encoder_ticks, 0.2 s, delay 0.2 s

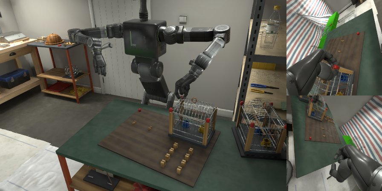R joints 88 47 -90 122 -108 56 -152, 398 -68 224, 0 0 -100, 61 79 0, 4, tips 17 33 106, 18 61 108, 6 43 74, -10 40 66, -22 39 59. L joints 58 99 -73 105 119 -43 -57, 360 463 181, 11 6 -99, -70 71 -4, 9, tips 14 -34 124, 24 -58 125, 6 -58 125, -10 -43 56, -22 -41 51. Torso joints 388. Base. Camera 1352 854 757, -74 -48 -47, -53 85 -4
3051,2584,1026,3439,815,2682,322,4,17,33,106,18,61,108,6,43,74,-10,40,66,-22,39,59,2707,3179,1221,3246,3406,1558,1404,9,14,-34,124,24,-58,125,6,-58,125,-10,-43,56,-22,-41,51,388,0,0,2048

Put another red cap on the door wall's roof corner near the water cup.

3051,2584,1026,3439,815,2682,322,4,18,33,106,18,61,108,6,43,74,-10,40,66,-22,39,60,2707,3178,1222,3246,3406,1558,1404,15,14,-30,124,24,-62,126,6,-61,125,-11,-42,56,-21,-41,52,388,0,0,2048
